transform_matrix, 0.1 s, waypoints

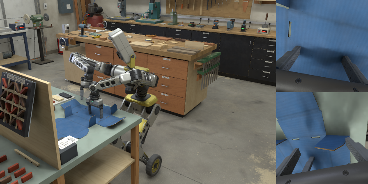R 397 -120 878, 24 11 -97, -97 -2 -24, 108. L 475 37 815, 2 0 -100, 2 -100 0, 99. Base. Camera 1608 1257 1650, -74 -56 -37, -60 80 1
right matrix: 0.050 -0.971 0.235 0.397 -0.994 -0.025 0.110 -0.120 -0.101 -0.239 -0.966 0.878; gripper: 0.108
left matrix: 1.000 0.021 0.017 0.475 0.021 -1.000 0.000 0.037 0.017 0.001 -1.000 0.815; gripper: 0.099
base: 0.000 0.000 0.000

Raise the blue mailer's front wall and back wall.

right matrix: 0.050 -0.969 0.242 0.428 -0.994 -0.023 0.111 -0.120 -0.102 -0.246 -0.964 0.898
left matrix: 1.000 0.021 -0.001 0.471 0.021 -1.000 -0.002 0.037 -0.001 0.002 -1.000 0.801
